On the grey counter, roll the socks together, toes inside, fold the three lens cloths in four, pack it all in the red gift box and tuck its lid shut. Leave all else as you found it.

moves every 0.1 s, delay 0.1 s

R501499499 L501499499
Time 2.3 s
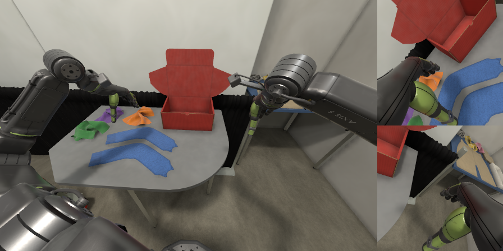C539 R557570338500600499543501590096t515488623i521606624m504606625r487607622l472604602e603542268 L436570359500600500457501410096t515512623i521394624m504394625r487393622l472396602e383568295 E525539

E505510
E518536
R500499498 L500498498 E535568
E548592
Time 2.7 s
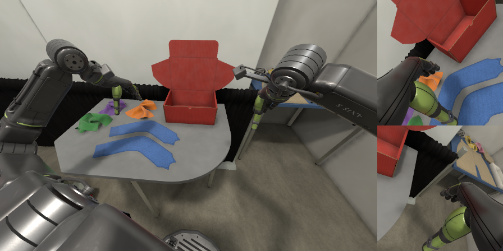C546 R564568336500600499548501587096t515488623i521606624m504606625r487607622l472604602e605539263 L444568364500600500452500413096t515512623i521394624m504394625r487393622l472396602e387565303 E528546

E551598
E542581
E526551
hold
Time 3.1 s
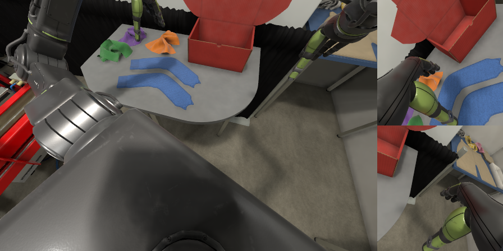C566 R581562328500600499563501578096t515488623i521606624m504606625r487607622l472604602e609533249 L468562376501600500437501422096t515512623i521394624m504394625r487393622l472396602e402560326 E538566

hold
hold
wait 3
E504496
E523480
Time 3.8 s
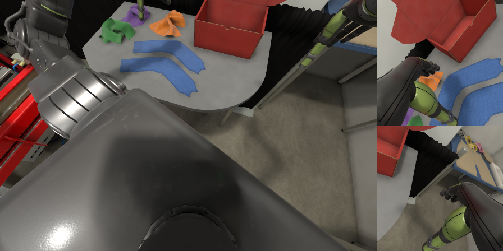C569 R583561327500600499565501576096t515488623i521606624m504606625r487607622l472604602e610533247 L472561378500600500435500424096t515512623i521394624m504394625r487393622l472396602e404559330 E540569

E554454
E589425
E615403
E626394
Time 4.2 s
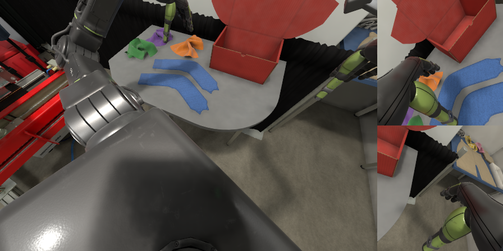C557 R603564300500600499582501558096t515488623i521606624m504606625r487607622l472604602e609536216 L507564377501600500418500442096t515512623i521394624m504394625r487393622l472396602e430562347 E554557

E619399
E597419
E562448
hold
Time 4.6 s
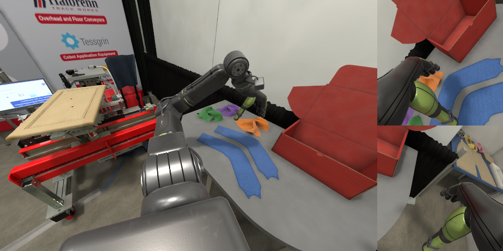C534 R622572238499600499599501513096t515488623i521606624m504606625r487607622l472604602e588544162 L573572351501600500401500487096t515512623i521394624m504394625r487393622l472396602e491570361 E582533

hold
hold
hold
hold
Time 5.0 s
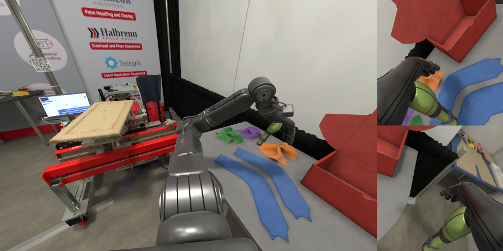C530 R622574230499600499600501506096t515488623i521606624m504606625r487607622l472604602e583545155 L582573345500600500400500494096t515512623i521394624m504394625r487393622l472396602e500571361 E586530

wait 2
R499495499e500496501 L499495499e500497500
R499488499e500489501 L499488499e500490500
R499480499e500482501 L500480499e500482500
R499474499e500477502 L500474499e500476500
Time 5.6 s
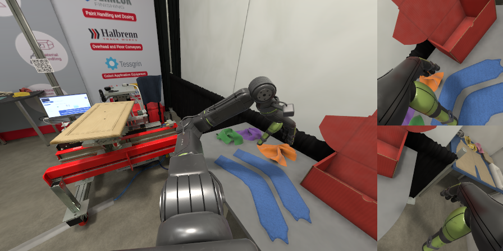C530 R622573229499600499600501506096t515488623i521606624m504606625r487607622l472604602e583546155 L582573345500600500400500494096t515512623i521394624m504394625r487393622l472396602e500572361 E586530

R499473499e500476502 L499472499e500474501
R499477499e500479501 L499476499e500479500
R499479499e500480501 L499479499e500482500
R499480499e500481501 L499480499e500482500
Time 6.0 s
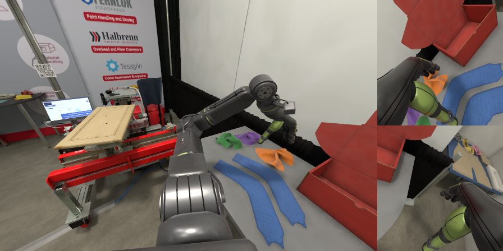C530 R622572230499600499600501506096t515488623i521606624m504606625r487607622l472604602e583545156 L582572345500600500400500494096t515512623i521394624m504394625r487393622l472396602e500570361 E586530

R499481499e500482501 L499481498e500482500
R499483499e500483500 L499482498e500485500
R499483499e500483500 L499482499e500485500
R499484498e501484500 L499483499e500485499
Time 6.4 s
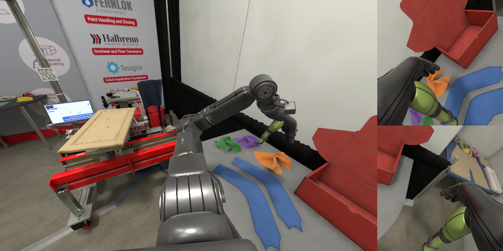C530 R622571230499600499600501506096t515488623i521606624m504606625r487607622l472604602e583544156 L582571345501600500400501494096t515512623i521394624m504394625r487393622l472396602e500570361 E586530

R499488498e501486500 L499488499e500490499
hold
hold
hold
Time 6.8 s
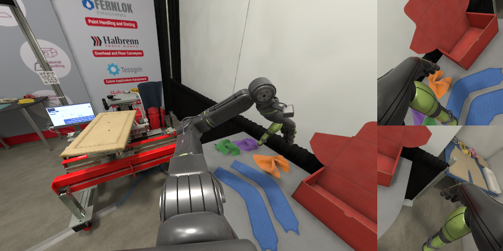C530 R622574229499600499600501506096t515488623i521606624m504606625r487607622l472604602e583545155 L582574345500600500400500494096t515512623i521394624m504394625r487393622l472396602e500571361 E586530

hold
hold
B499500503
B494500513
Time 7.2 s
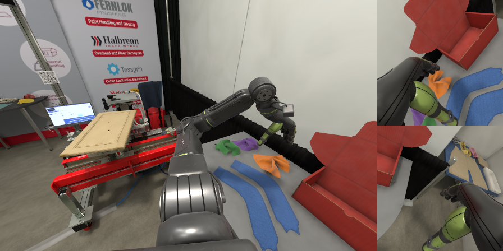C530 R622573229499600499600501506096t515488623i521606624m504606625r487607622l472604602e583545155 L582573345501600500400500494096t515512623i521394624m504394625r487393622l472396602e500571361 E586530

B486500528
L496497499 B478499544
B472498557
B469498566
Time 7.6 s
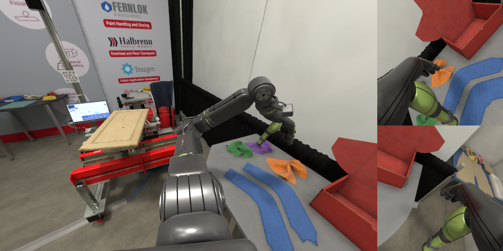C530 R621574230499600499600501506096t515488623i521606624m504606625r487607622l472604602e581544153 L581573345500600500400500494096t515512623i521394624m504394625r487393622l472396602e503572361 E586530

B467498569
B468498567
B470498562
B476499551
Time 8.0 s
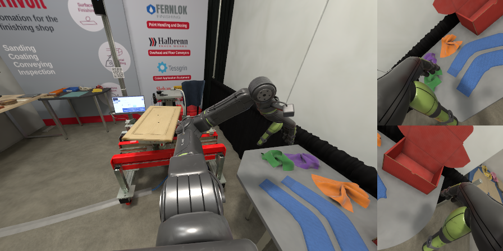C530 R622573229499600499600501506096t515488623i521606624m504606625r487607622l472604602e583545153 L582573345501600500400501494096t515512623i521394624m504394625r487393622l472396602e505571361 E586530

B483499537
B490500522
B498502507
B504509499
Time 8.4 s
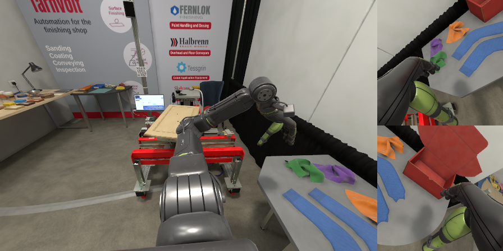C530 R622573229500600499600500506096t515488623i521606624m504606625r487607622l472604602e584545155 L582573345501600500400501494096t515512623i521394624m504394625r487393622l472396602e502571361 E586530

B509518499
B513529500
B516538501
B519545500
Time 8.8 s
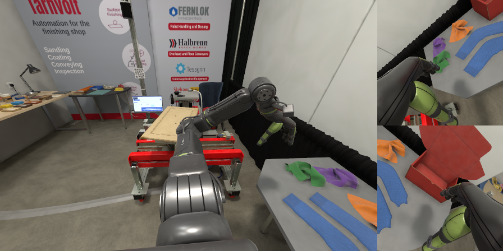C530 R622573230499600500600501506096t515488623i521606624m504606625r487607622l472604602e582545155 L582573346501600500400501494096t515512623i521394624m504394625r487393622l472396602e499571361 E586530

B521550501
B523554500
B524555500
B524553500
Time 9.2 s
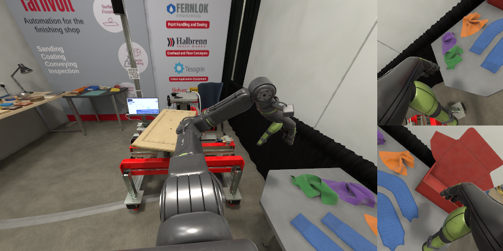C530 R622573230499600499600501506096t515488623i521606624m504606625r487607622l472604602e582545153 L582573345500600500400500494096t515512623i521394624m504394625r487393622l472396602e499571358 E586530

B522550501
B520545501
B516537500
B513529500
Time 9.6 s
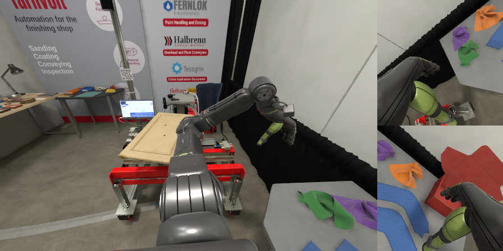C530 R622573229499600499600501506096t515488623i521606624m504606625r487607622l472604602e582544153 L581573344500600499400500494096t515512623i521394624m504394625r487393622l472396602e499571360 E586530

B509520500
B504510500
hold
hold
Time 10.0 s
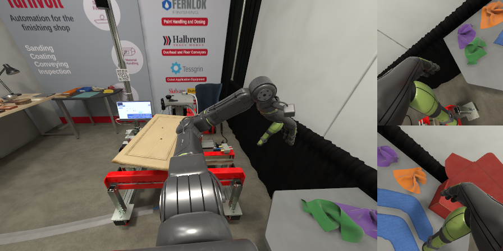C530 R622573228499600499600501506096t515488623i521606624m504606625r487607622l472604602e582545153 L581573344500600500400500494096t515512623i521394624m504394625r487393622l472396602e499570360 E586530

hold
hold
hold
hold
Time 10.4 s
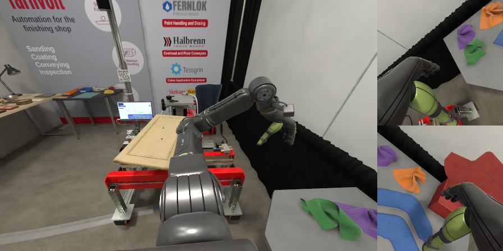C530 R622573230499600499600501506096t515488623i521606624m504606625r487607622l472604602e583545156 L582573345501600500400501494096t515512623i521394624m504394625r487393622l472396602e500571362 E586530

hold
hold
hold
hold
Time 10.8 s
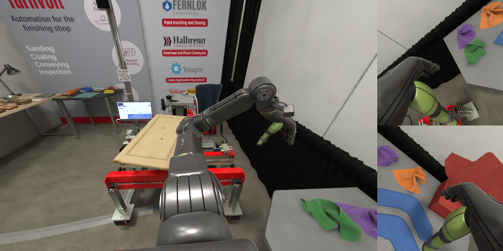C530 R622573229499600499600501506096t515488623i521606624m504606625r487607622l472604602e583545155 L582573345500600500400500494096t515512623i521394624m504394625r487393622l472396602e500571361 E586530

E491502
E470506
L499499499 E441512
E409519
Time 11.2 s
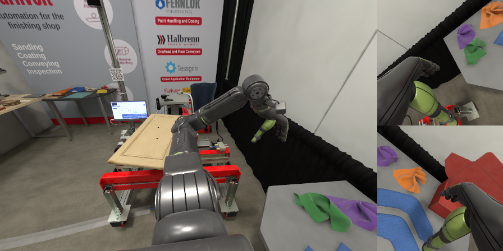C531 R622573238499600499599501512096t515488623i521606624m504606625r487607622l472604602e587544161 L574573350501600500401500488096t515512623i521394624m504394625r487393622l472396602e491571361 E582531

E381525
E358530
E345532
E340533
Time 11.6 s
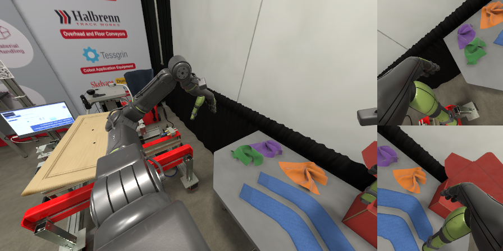C537 R601571297500600499581501559096t515488623i521606624m504606625r487607622l472604602e609542214 L505571372501600500419500441096t515512623i521394624m504394625r487393622l472396602e427568341 E553537

E345532
E358530
E379526
E408520
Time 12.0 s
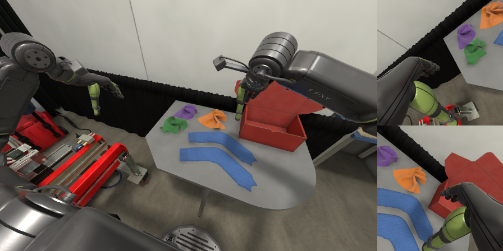C546 R531568350500600499521501598096t515488623i521606624m504606625r487607622l472604602e592539292 L409568342500600500478500402096t515512623i521394624m504394625r487393622l472396602e371565268 E512546

E441512
hold
hold
hold
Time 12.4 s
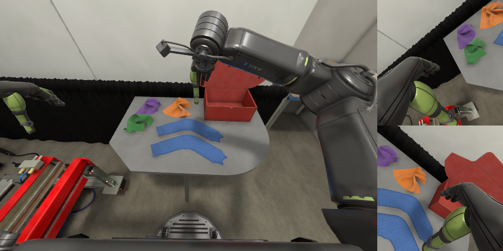C548 R506567354501600499501501600096t515488623i521606624m504606625r487607622l472604602e578538310 L388567322500600500499500400096t515512623i521394624m504394625r487393622l472396602e366565242 E500548

hold
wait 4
R500501498499500502500
R498503496497501504500
R496505493495502507500e502504500
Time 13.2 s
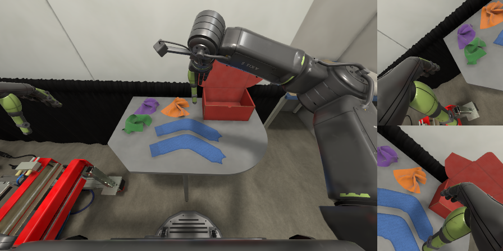C548 R505567354499600498501502600096t515488623i521606624m504606625r487607622l472604602e578539310 L388567322500600500499500400096t515512623i521394624m504394625r487393622l472396602e366565241 E500548

R493507491492502510500e503505500
R492509489490503512500e504507500
R490509486488504515500e507508499
R488509483486505517500e507510499
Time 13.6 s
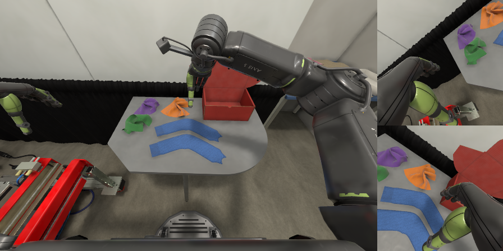C548 R502571350486598488504513599096t515488623i521606624m504606625r487607622l472604602e579541310 L388567322500600501499501400096t515512623i521394624m504394625r487393622l472396602e366565241 E500548

R486508481483507519500e507512499
R485505480480509521500e509513498
R485502478477510523500e511515497
R485498477474512524500e512516496
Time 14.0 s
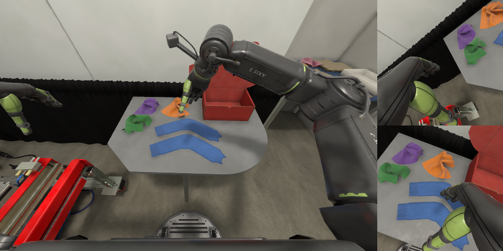C548 R493574341453581466507542590096t515488623i521606624m504606625r487607622l472604602e584548309 L388567322500600500499500400096t515512623i521394624m504394625r487393622l472396602e366565241 E500548

R485493478471514525500e511516496
R487488479467516525500e512519495
R489481482464517526500e514520493
R493478486460518525500e514521492
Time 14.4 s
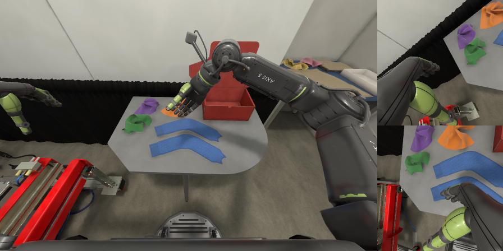C548 R486570332424545453503575566096t515488623i521606624m504606625r487607622l472604602e588553307 L388567322500600501499501400096t515512623i521394624m504394625r487393622l472396602e366565242 E500548

R497473492456519525500e514520491
R502470499453519524500e514520490
R506467506450518524500e515517489
R509464511450516525500e513517489
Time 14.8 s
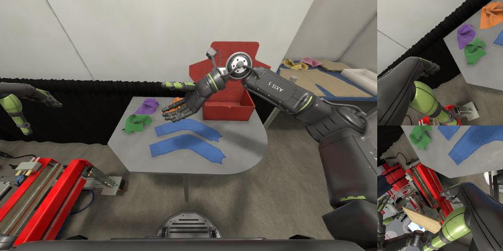C548 R483554330406478474477597503096t515488623i521606624m504606625r487607622l472604602e596563302 L388567322500600500499500400096t515512623i521394624m504394625r487393622l472396602e366565241 E500548

R508458516453514526500e506516493
R506452520457511527500e501511497
R507453525458510528500e496511500
R511458531457509527500e496510500
